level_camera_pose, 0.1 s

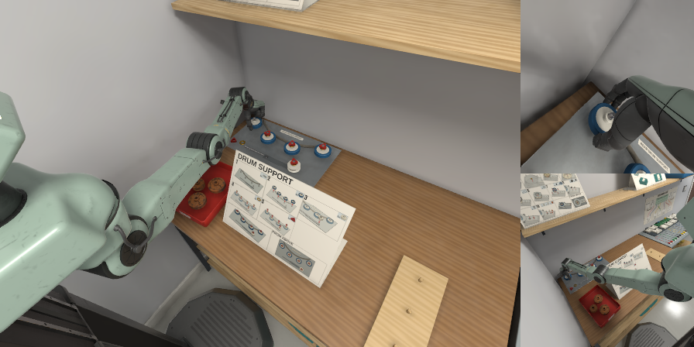R -113 811 1043, 0 100 0, 44 0 90, 66, tips 19 11 149, 31 97 150, 8 97 150, -14 51 68. Base. Camera 855, -8 76 65, 99 10 0
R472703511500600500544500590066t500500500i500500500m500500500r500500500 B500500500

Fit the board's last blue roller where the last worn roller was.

R471703511500600500544500590053t500502500m500499500r500499500
